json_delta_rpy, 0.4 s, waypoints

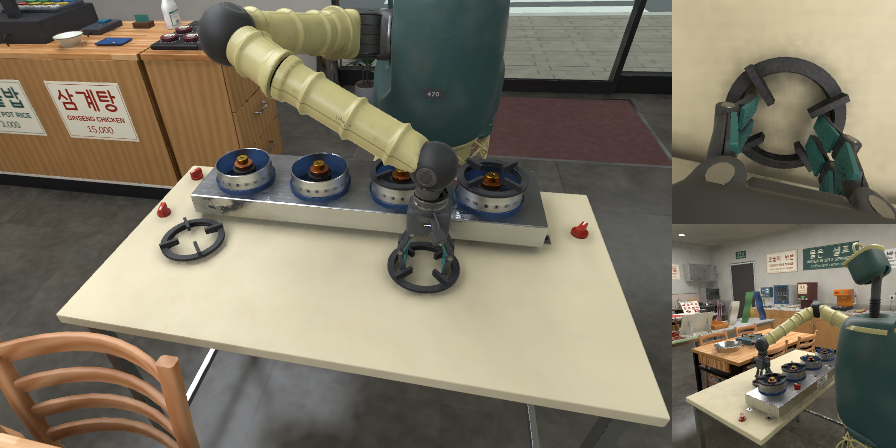R 687 23 29, -1 0 -100, 0 -100 0, 73. Base. Camera 1365 29 665, -75 -22 -62, -23 97 -6

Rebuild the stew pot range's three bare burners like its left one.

{"arm": {"position": {"x": -0.4, "y": -0.8, "z": -4.9}, "rotation": {"roll": -0.1, "pitch": -0.1, "yaw": -0.1}}, "base": {"forward": 0.4, "left": 0.1, "turn_left": 0.0}}
